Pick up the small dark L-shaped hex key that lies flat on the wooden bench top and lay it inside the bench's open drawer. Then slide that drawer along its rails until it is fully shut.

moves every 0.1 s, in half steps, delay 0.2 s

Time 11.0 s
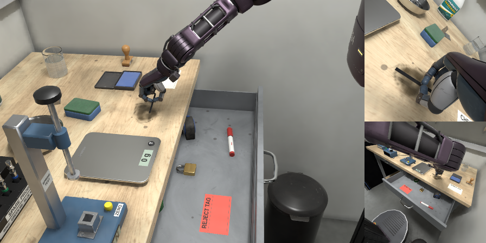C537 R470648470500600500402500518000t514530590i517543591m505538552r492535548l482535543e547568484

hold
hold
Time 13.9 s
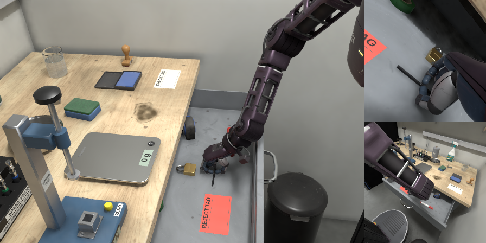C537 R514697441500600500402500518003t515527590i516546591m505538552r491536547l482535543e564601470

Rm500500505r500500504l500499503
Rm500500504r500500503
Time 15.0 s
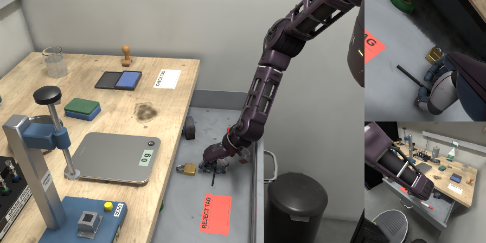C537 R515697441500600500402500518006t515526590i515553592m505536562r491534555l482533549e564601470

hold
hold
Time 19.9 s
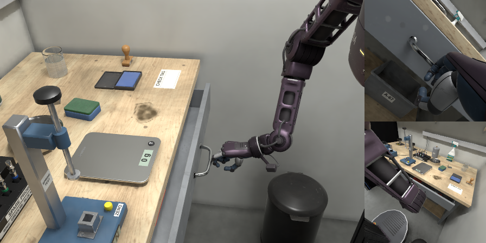C537 R517692442453588506412453510006t515526590i515553592m505536562r491534555l482533550e576607466

R427498513
R442498509i499503501
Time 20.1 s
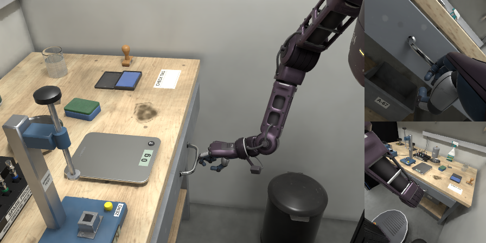C537 R507692443451587508414450514007t515526590i515554592m505536562r491534555l482533550e571609462

R455498507
R459498506
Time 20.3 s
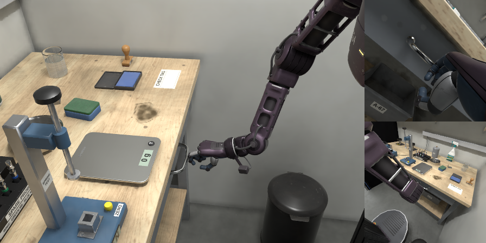C537 R500692445450586508415450515007t515526590i514554592m505536562r491534555l482533550e568609459

R468500504i499501500
R484500502i500498499
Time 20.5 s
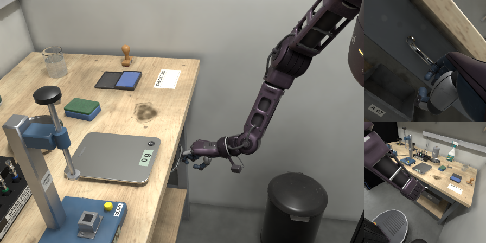C537 R496692446450586508415450515007t515526590i514555593m505536562r491534555l482533550e565609458

hold
hold
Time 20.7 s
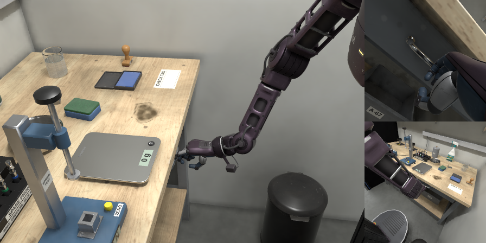C537 R493692446450586508415450515006t515526590i515553592m505536562r491534555l482533550e564609456

hold
hold
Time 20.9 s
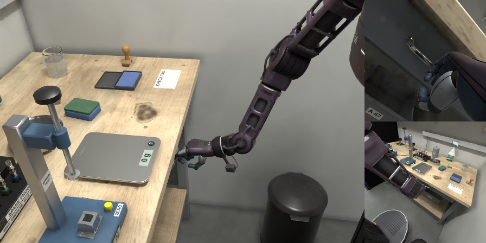C537 R493692446450586508415449515005t515526590i515551591m505536562r491534555l482533550e563609456

Ri499504501
Ri499505502
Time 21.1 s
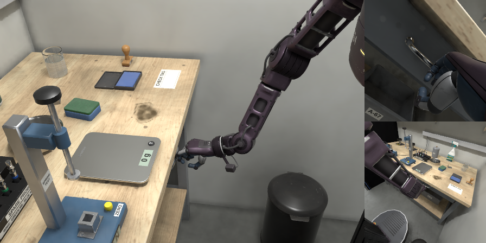C537 R493692446450586508415449515005t515526590i515551591m505536562r491534555l482533550e563609456

hold
Ri499506502
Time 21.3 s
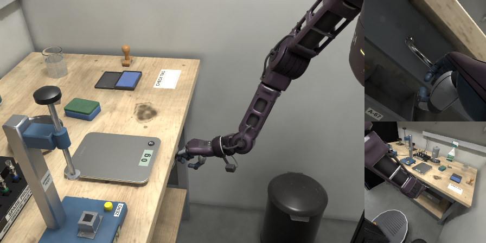C537 R493692446450586508415449515005t515526590i515551591m505536562r491534555l482533550e563609456

hold
Ri499506502
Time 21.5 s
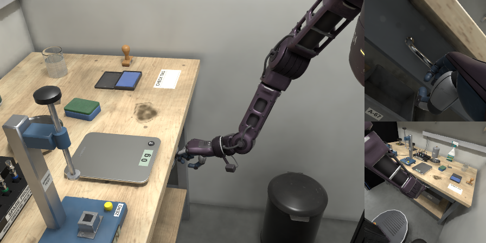C537 R493692446450586508415449515005t515526590i515551591m505536562r491534555l482533550e563609456

Ri499506502
R494502499
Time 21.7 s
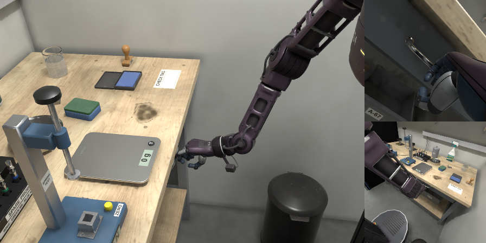C537 R493692446450586508415449515005t515526590i515551591m505536562r491534555l482533550e563609456

R511502494i499507502
R533500490t499493500i498514501e515494524
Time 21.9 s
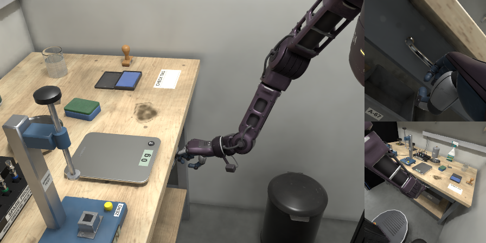C537 R493692446450586508415449515005t515526590i515551591m505536562r491534555l482533550e563609456

R560496487t498483502i497522499
R578490487t499485502i499513499
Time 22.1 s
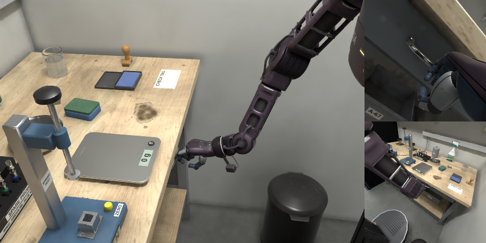C537 R493692446450586508415449515007t515526590i514555593m505536562r491534555l482533550e564609456

R581486484t499489501i500505500
R572484486
